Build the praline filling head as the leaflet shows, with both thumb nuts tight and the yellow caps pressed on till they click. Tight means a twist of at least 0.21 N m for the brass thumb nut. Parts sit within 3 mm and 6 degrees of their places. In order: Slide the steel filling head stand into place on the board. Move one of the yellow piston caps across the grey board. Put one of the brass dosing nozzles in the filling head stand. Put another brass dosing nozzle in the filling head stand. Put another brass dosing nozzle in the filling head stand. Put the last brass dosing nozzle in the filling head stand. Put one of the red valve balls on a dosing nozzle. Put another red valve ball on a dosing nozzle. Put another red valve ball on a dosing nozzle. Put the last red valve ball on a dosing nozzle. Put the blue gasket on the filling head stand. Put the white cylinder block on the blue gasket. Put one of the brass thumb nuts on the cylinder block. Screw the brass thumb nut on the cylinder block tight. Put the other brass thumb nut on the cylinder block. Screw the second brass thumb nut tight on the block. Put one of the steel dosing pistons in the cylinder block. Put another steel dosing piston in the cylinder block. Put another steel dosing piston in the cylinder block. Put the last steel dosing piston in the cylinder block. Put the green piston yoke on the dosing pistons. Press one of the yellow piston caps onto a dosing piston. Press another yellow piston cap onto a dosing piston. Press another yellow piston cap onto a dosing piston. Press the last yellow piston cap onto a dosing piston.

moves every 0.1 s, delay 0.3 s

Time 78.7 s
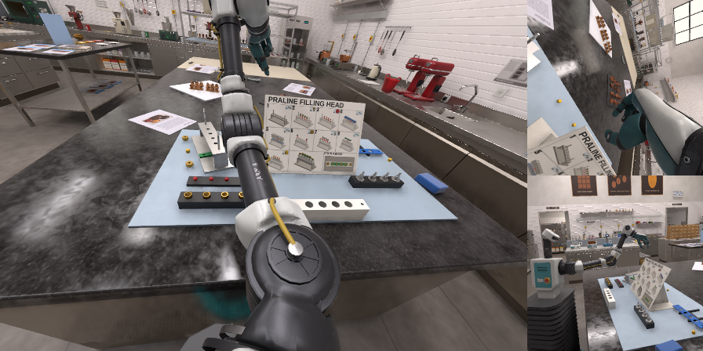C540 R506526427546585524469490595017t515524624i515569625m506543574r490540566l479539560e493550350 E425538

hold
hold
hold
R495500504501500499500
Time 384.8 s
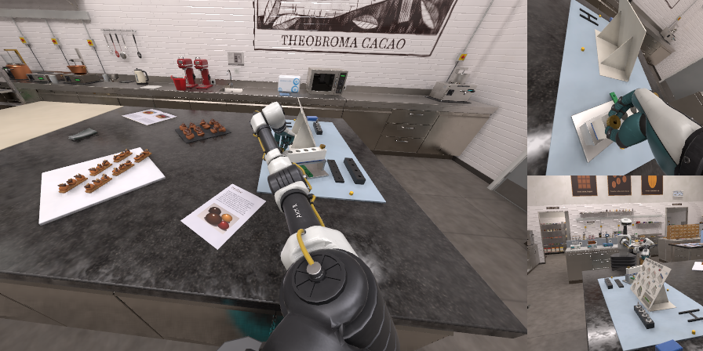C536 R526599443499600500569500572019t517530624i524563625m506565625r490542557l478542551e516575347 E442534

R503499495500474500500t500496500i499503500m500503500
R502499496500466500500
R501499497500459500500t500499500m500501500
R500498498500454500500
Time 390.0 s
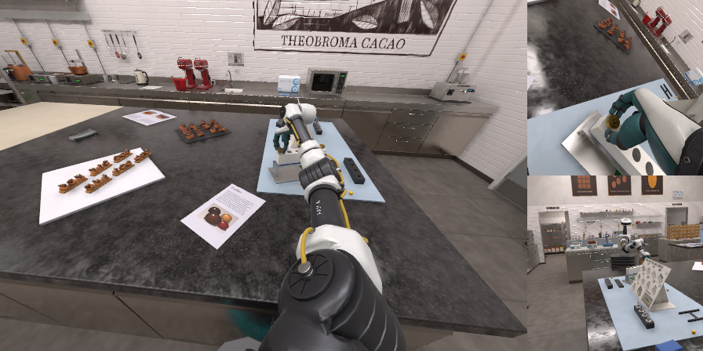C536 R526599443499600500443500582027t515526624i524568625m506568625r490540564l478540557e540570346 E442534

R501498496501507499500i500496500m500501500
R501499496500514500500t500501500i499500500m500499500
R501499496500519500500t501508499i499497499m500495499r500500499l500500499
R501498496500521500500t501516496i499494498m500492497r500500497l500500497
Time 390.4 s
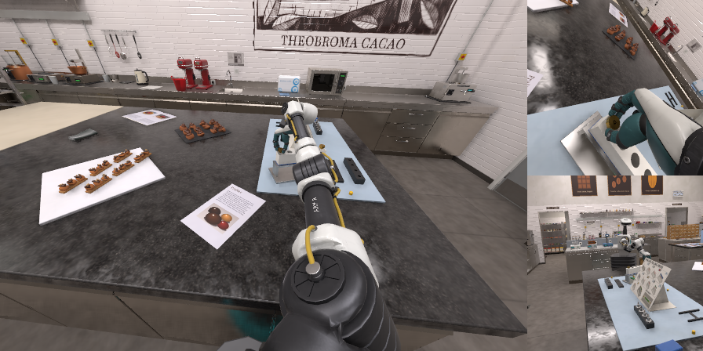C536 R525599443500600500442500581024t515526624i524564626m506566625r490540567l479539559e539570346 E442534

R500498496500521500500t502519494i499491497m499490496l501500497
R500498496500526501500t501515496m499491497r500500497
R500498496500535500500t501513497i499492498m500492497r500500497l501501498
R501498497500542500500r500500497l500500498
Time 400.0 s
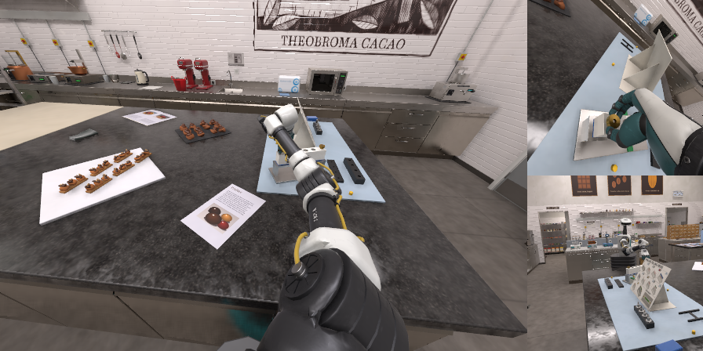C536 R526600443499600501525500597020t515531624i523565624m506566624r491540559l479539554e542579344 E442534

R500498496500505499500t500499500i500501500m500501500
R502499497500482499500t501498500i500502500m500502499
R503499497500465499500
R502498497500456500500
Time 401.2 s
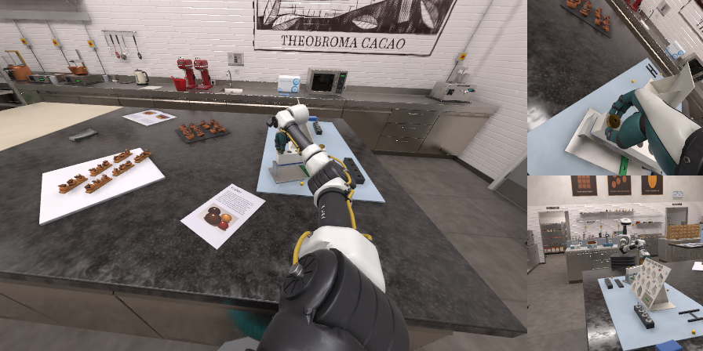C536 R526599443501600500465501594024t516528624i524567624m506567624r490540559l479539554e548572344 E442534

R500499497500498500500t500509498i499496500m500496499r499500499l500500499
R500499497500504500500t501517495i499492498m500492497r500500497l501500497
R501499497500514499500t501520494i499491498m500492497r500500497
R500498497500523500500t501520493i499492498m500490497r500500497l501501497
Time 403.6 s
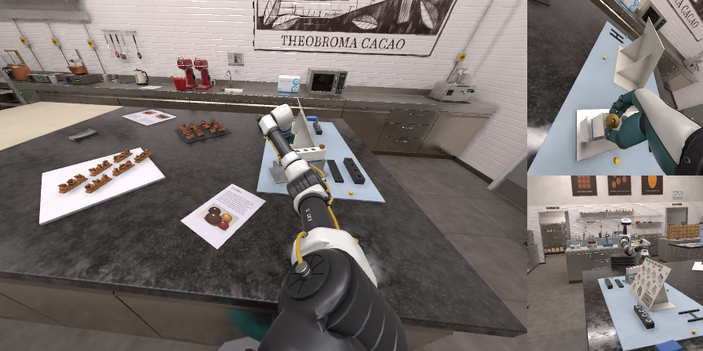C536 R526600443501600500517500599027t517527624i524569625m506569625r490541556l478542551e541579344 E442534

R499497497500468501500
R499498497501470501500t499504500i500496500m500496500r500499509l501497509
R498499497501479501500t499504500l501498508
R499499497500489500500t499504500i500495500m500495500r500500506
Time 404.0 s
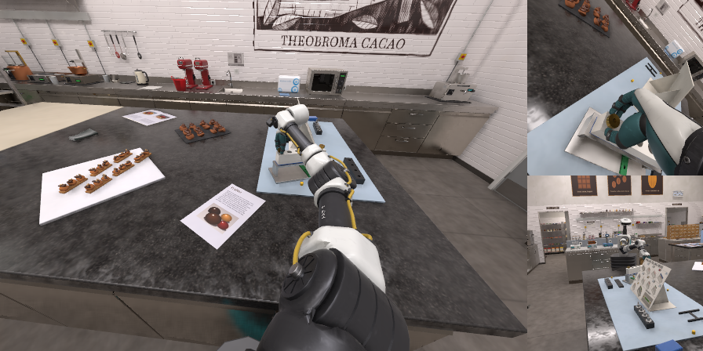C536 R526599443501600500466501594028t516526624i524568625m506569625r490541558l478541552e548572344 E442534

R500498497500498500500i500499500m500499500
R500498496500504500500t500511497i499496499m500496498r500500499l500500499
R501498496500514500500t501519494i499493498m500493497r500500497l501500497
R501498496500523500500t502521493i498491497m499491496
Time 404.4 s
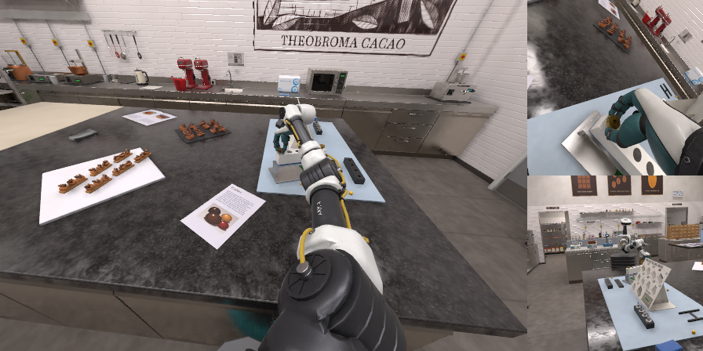C536 R525600443500600500448500585023t516528625i524565626m506566625r490540566l479539559e543572345 E442534

R500498497501528500500t502521493i498490497m499489496r500500497l501501497
R500498497501530500500r500500497
R500498497500535500500l500500498
R501499497500542500500r500500497l500500498
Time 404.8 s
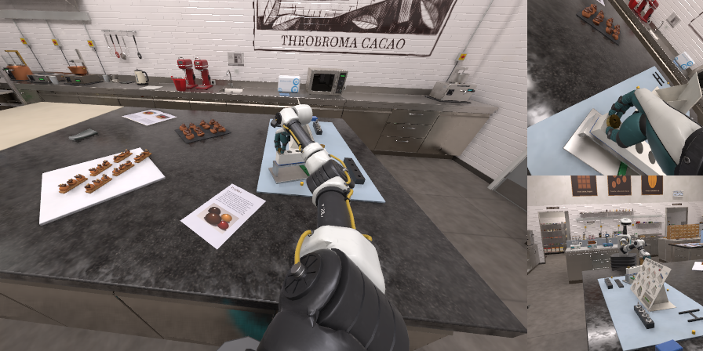C536 R525600443500600500472500596020t515530624i524565625m506566625r490540563l479539556e550572343 E442534

R501498497500545500500
R501498497500545500500r500501497l500501498
R501498497500544500500
R500498496500533499500t500510497i499495498m500495498r500500499
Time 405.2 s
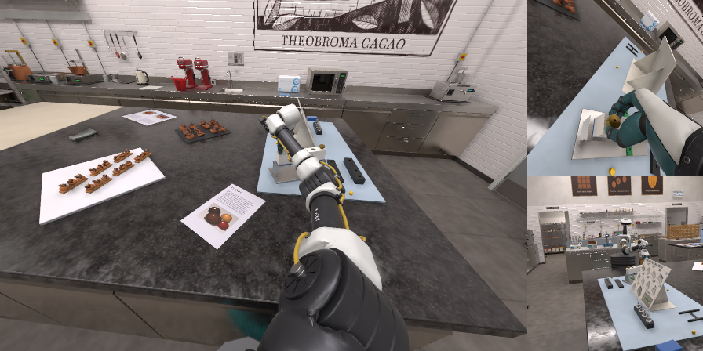C536 R525600443500600500518500598020t516530624i524565625m506565625r490540559l479540554e544578344 E442534

Rt500501500i500501500m500500501r500499501l500499501
R502498496500493499500t500498500i500502500m500502500
R503498497500473499500t500496500i500503500m500503499r500500501
R503498497500459499500m500502499
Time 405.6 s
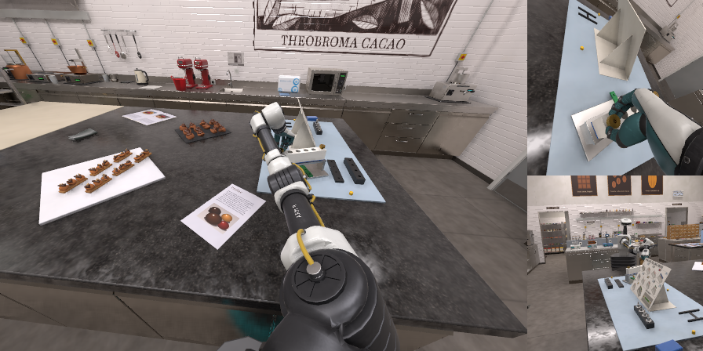C536 R526600443499600500565500576021t516530624i524565625m506566625r490541558l479541552e521578346 E442534

R502498498500454500500m500501500
R500497497500452500500t500498500r500500502l501500502
R498497497501455501500
R498496497501460501500t500499500
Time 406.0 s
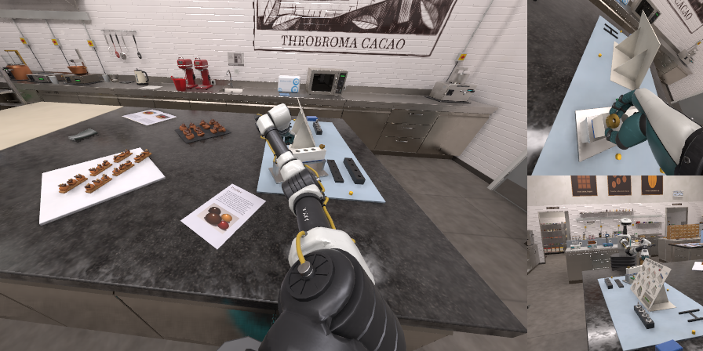C536 R526600443501600500532500595027t516526624i524569625m506569625r491540559l478540553e532581345 E442534

R499496498501467501500
R500497498500469501500
R499498498500475500500t499504500i500495500m501496500r499500505l500500504
R498499497500484500500
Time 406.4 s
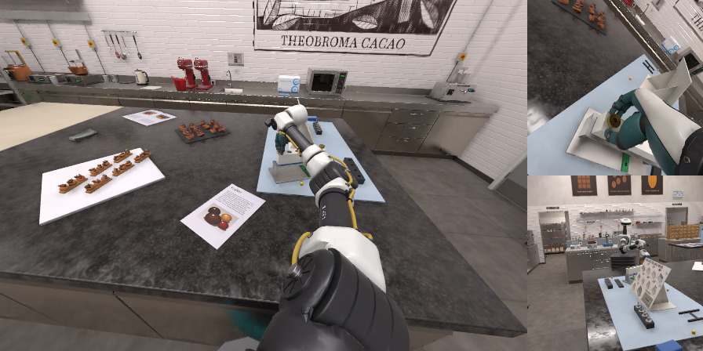C536 R525600443501600500475500597029t516525624i524569625m506569625r491540561l479540555e550573343 E442534

R499499497501494500500i500495500m500495500
R501498496501500500500t500498500i500495500m500501500
R502498496500508500500i500495500
R502498496500519500500t500504499i500498499m500497499
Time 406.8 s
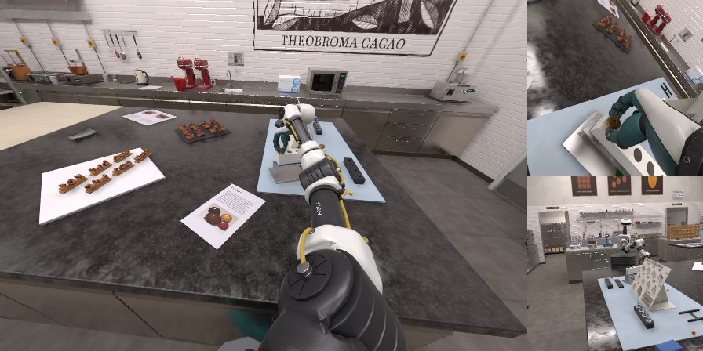C536 R525600443500600500448500585023t515527624i524564625m506566625r490540566l479539559e543572345 E442534

R501499496500527500500t501512498i499494498m500492498r500500498l500500499
R501498496501530500500t502519495i498491497m499489497r500500497l500500497
R501498497500533500500t502520494i498489496m499488496
R501499497500539500500i498488496m499488495r500500497l501501498
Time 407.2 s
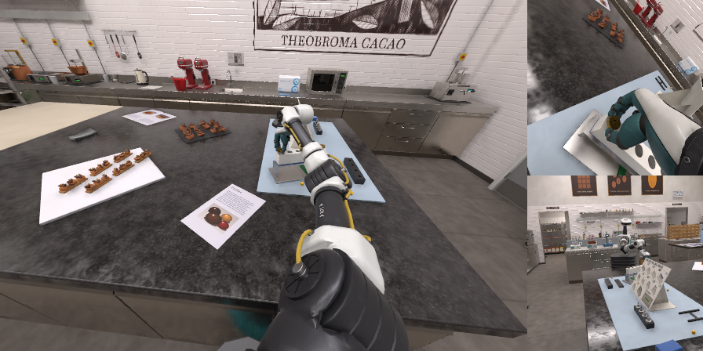C536 R525600443500600500467500595021t515529624i524563626m506566625r490540565l479540559e549572343 E442534

R501499497500544500500r500500497l501501498
R501498497500545500500l501501498
R501498496500544500500r500501497l500500498
R501498496500540499500t501515495i498491497m500492497r500500498
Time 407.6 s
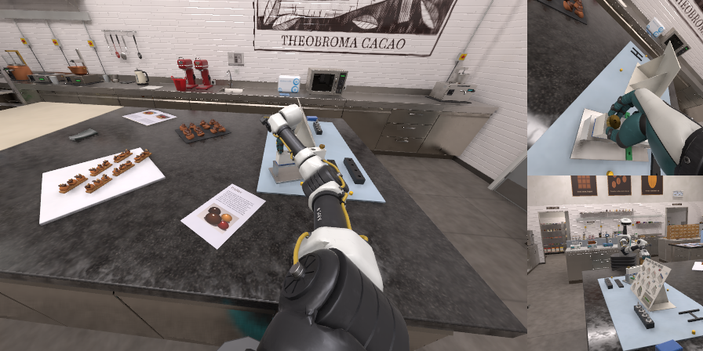C536 R525600443500600500510500599019t515530624i525563625m505565625r490540562l479540556e546577343 E442534

R501498496500525498500t500505499i499497499m500497499r500500501l500500501
R501498496500505499500t500499500i500501500m500501500
R503498496500482499500t500496500i500503500m500503500
R503498496500465500500t500496500i500503500m500503500
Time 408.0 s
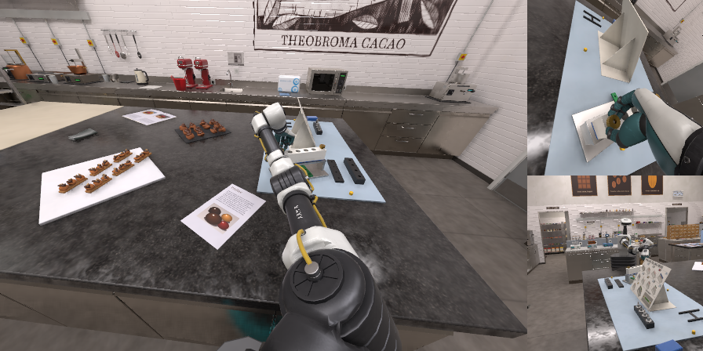C536 R526600443499600501563500578019t515530624i525563625m505565625r490540559l479540554e523579346 E442534

R502498497500456499500
R501498497500452500500t500499500m500501500
R499498497500451500500
R498496497501457501500m500499500
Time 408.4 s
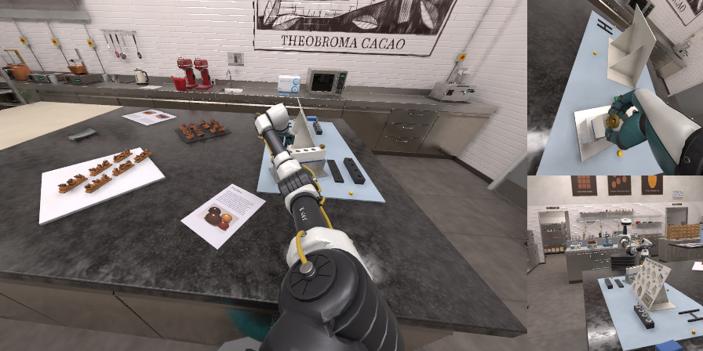C536 R526600443500600500533500594028t515526624i525568626m505569625r490540561l479541555e535581345 E442534

R498496498501464501500
R499497498501468501500i500499499
R499498498500470501500t500503501i498494500m501495500r500500505l500498505
R499498497500478500500
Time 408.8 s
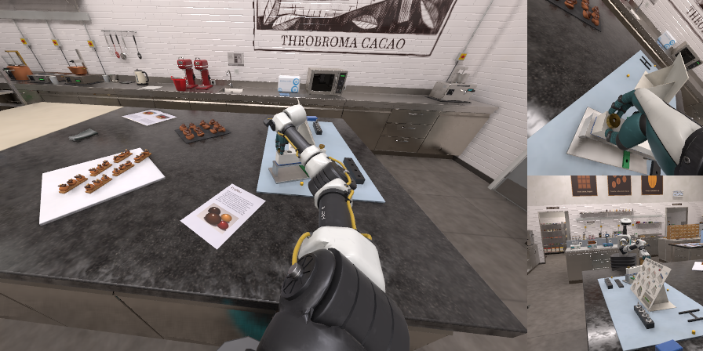C536 R526600443501600500477500597028t515526624i525568626m505568625r490540561l479541555e550573343 E442534

R498499496500488500500t500504500i499500500m501495500
R500499496501498500500t500502499i500498499m500499499
R501498496501504500500t501509498i499494499m500496498r500500499l501501499
R501498496500514500500t502517495i499490497m500492496r500500497l501500497
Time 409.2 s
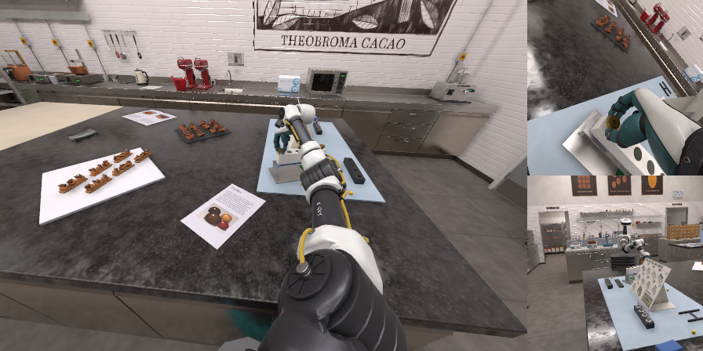C536 R525600443500600500449500586023t515527625i524565626m506566626r490540565l478539560e544572345 E442534

R501498496500523500500t502522493i498488496m499488495l501500497
R500498496500529500500t502515496i498491498m499491497r500500497l501500497
R500497496500532500500i498492498r500500497
R501498497500537500500t503516495i498490497m500491497l501500498
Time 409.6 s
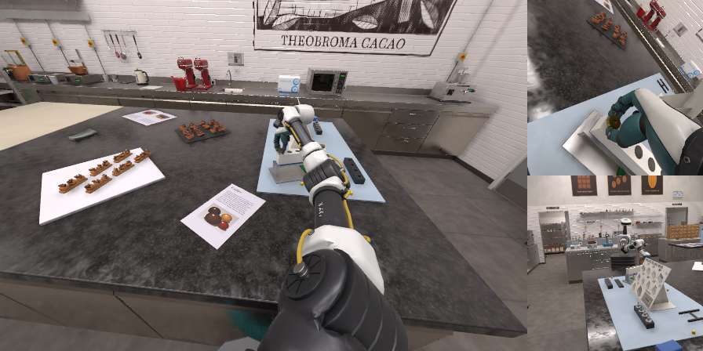C536 R525600443500600500463500593020t514530624i524563625m506565625r490540563l479539557e548572343 E442534

R501498497500542500500t503518494i498489496m500489496r500500497l500500498
R501498497500545500500t503520494i498488496l500500498
R501498497500545500500t502518494i498489496m500490496r500501497l500500498
R501498496500543499500t502520493i498488496m500490496l500501498
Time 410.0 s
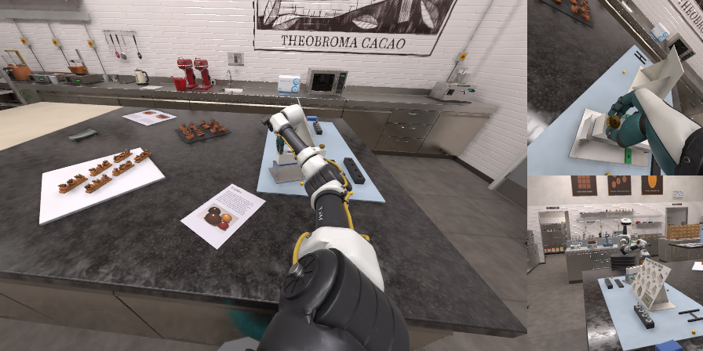C536 R525600443499600500512500599020t515530624i524564626m506565625r490540560l479539555e543578344 E442534

R500498496500532499500r500501498
R500497495500516498500l500501499
Rm500489496r500501499l500501499
hold
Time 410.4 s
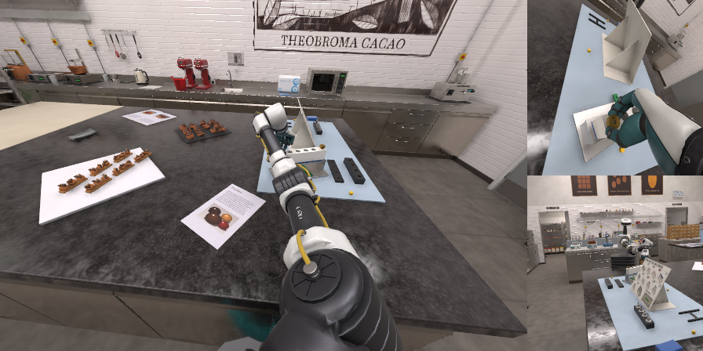C536 R526600443499600500560501580019t515530624i525563625m506565625r490541558l479540552e525580346 E442534

R501498496500500500500
R501498496t502519494r499501499l500501499
hold
Rt502513496i498491497m500492497
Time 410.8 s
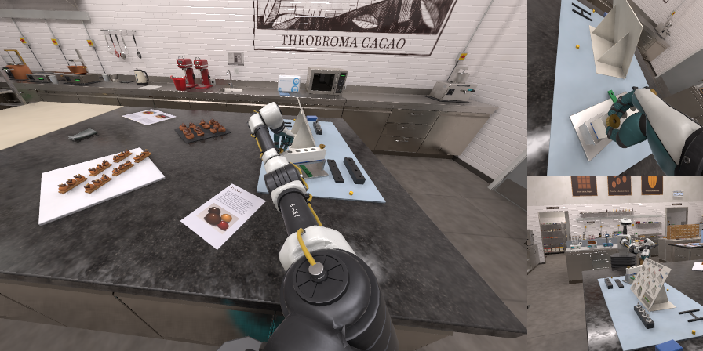C536 R525600442500600500567500575019t515530624i525564626m506565626r490542557l478541551e518577346 E442534

R501498496500498500500t501504499i499497499m500497499r501500500l500499501
R501498496500493500500t500499500i500501500m500501500r501499501
R502498497500478500500t500496500i500503500m500503500
R503498497500463500500t500495500i500503500m500503500
R503498497500455500500
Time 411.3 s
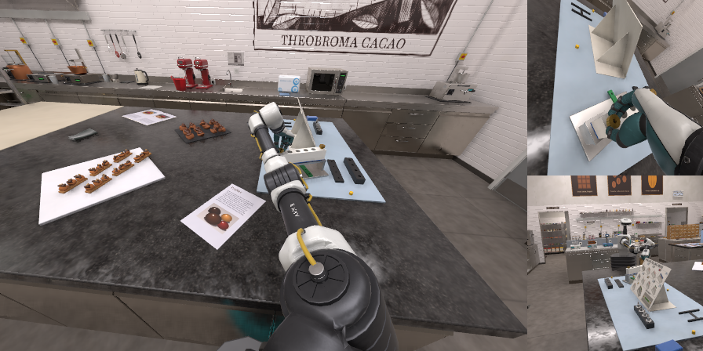C536 R525600442500600501567500575020t515530624i525565626m506566626r490542556l478542551e518577346 E442534

R501498498500453500500t500499500
R499497498500453501500
R498496498500458501500i500501500r500500501l501500501
R499496498501465501500t500499500i499501499r500499502
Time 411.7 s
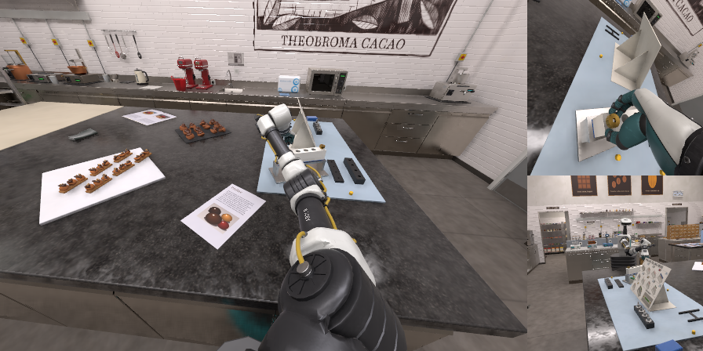C536 R526600443501600500524500597029t515525624i525569626m506570626r491541557l478541552e542579344 E442534

R500497498501468501500m500499499r499499506l501499505
R501498498501471501500t500504500i499494500m500494499r499499508l501498507
R499498497500480501500t500504500i499496500l500499506
R498499496500490500500i500496500m500495500
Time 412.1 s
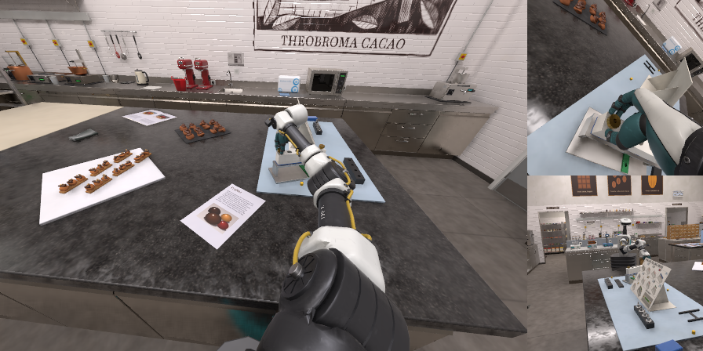C536 R525600443500600500475500597029t515526624i525569626m506570626r491541558l478541552e549573343 E442534

R499499496500498499500m500499500
R501499496500505500500t501510498i499495499m500496498r500500499l500500499
R501498496500515500500t502518495i498492498m500492497r500500497l501500497
R501498496500524500500t502520493i498491497m500490496
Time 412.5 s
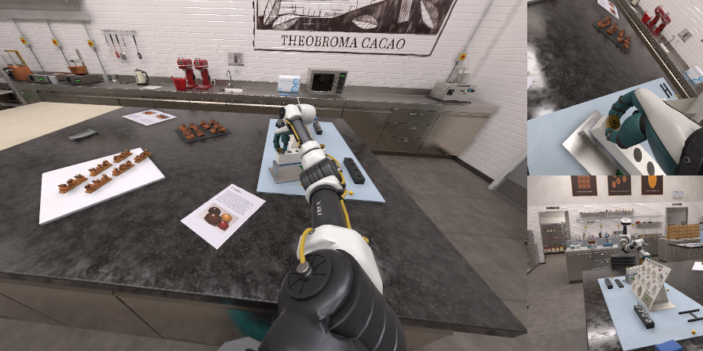C536 R525600443500600500448500585024t515527624i524566625m506566626r490540566l479539559e543572345 E442534

R501498497501529500500t501512496i499494498m499493497r500500497l501501497
R501498497501532500500t501511497r500500497
R501498497500538500500l500500498
R501499497500543500500t501513496i499493498r500501497l500500498
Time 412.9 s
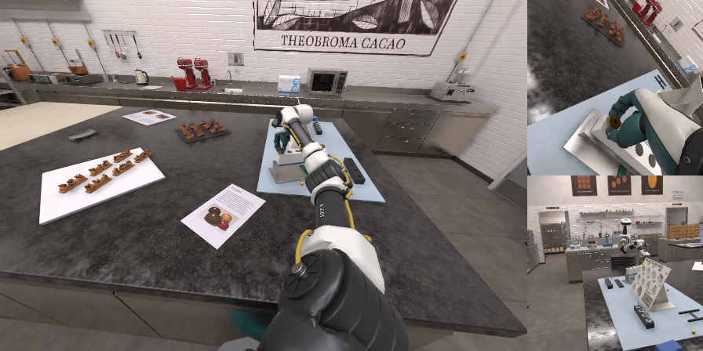C536 R525600443500600500469500595020t515530624i523564625m507566625r490540563l479539557e550572343 E442534

R501499497500545500500t500511497l500500498
R501498497500545500500t500512496r500501497l500501498
R501498496499543500500t499513496
R501498496499530499500t500506498i499497499m500497499r500500499
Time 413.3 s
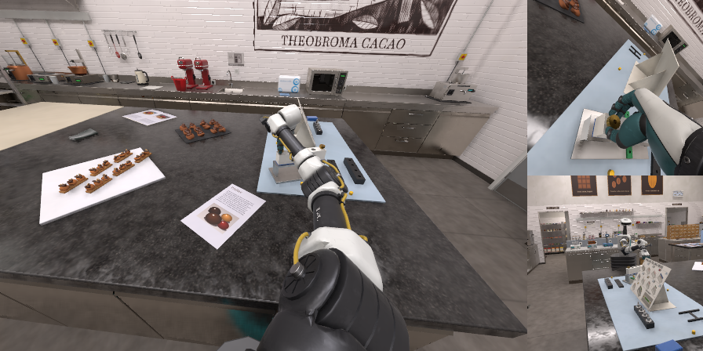C536 R525600443499600500513500599021t516530624i524564625m506566625r490540560l479540554e543578344 E442534

R501498495500512498500t500499500i500501500m500501500r500500502l500499501
R503498496501489498500t500497500i500502500m500502500
R503498496500469499500t500497500i500502500r500500501
R503498497500457500500
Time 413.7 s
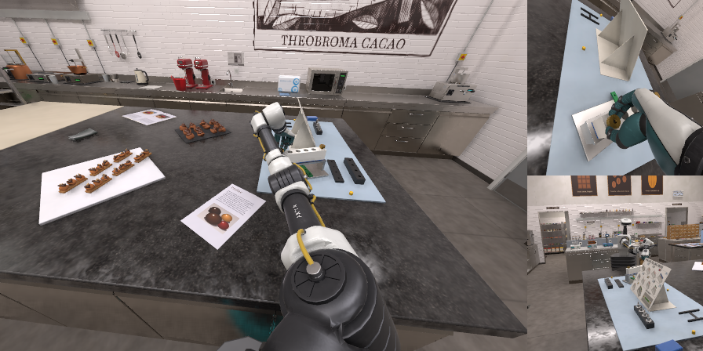C536 R526600443499600500565501576021t516529623i524565625m506566625r490541558l478541552e519577346 E442534

R501498497500453500500
R499497497501452500500
R498496497501456500500
R498496497501462501500
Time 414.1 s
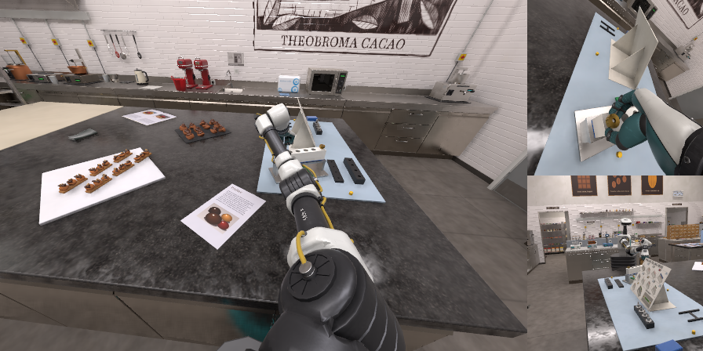C536 R526600443500600500530500596027t516527623i524568625m506568625r490541559l478540553e540580344 E442534

R499497498500467501500
R500497498500469501500t499498501m501501500r500500502l501500502
R498499497500475501500t499502501r500499507l501499506
R498499497501486500500
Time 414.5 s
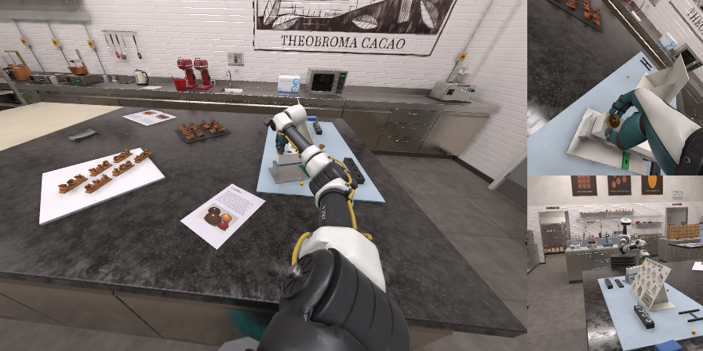C536 R525600443500600500474500597027t516526623i524568625m506569625r490541559l478540553e549572343 E442534

Rt500504500r500500504
R501498496501502500500t500501500
R502498496500511500500t501506498i499497499m500497499r500500499
R501498497500521500500t501514496i499494498m499494498r500500497l500500498
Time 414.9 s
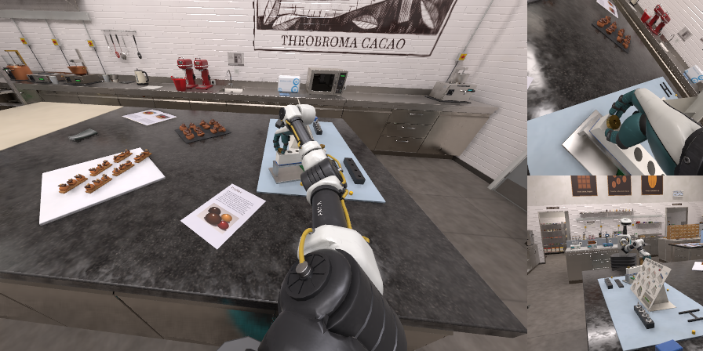C536 R525600443500600500448500585027t515527625i524568625m507569625r490540565l479539559e543572345 E442534

R500498497500528500500t502520494i499491498m499491497l501500497
R499498497500530500500i499491498r500500497
R500498497500535500500t502519494r500500497l501501497
R500498498500541500500i498490498m500492498r500500497
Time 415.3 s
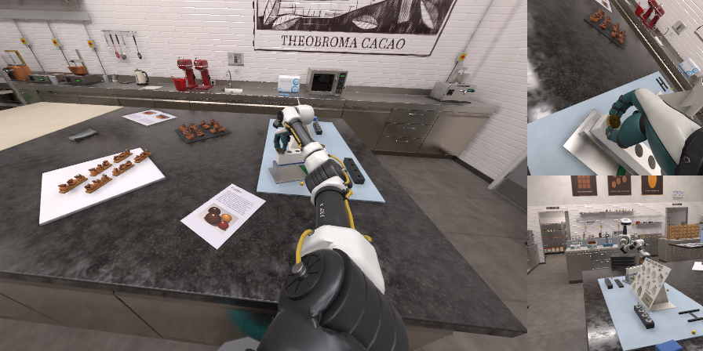C536 R525600443500600500465500594021t515530624i524566624m506567624r490540564l479539558e550572343 E442534

R500498498500545500500r500500497l500500498
R500498498500545500500r500500497l500500498
R501499497500544499500
R500498497500536499500t501512496i499495498m500496498
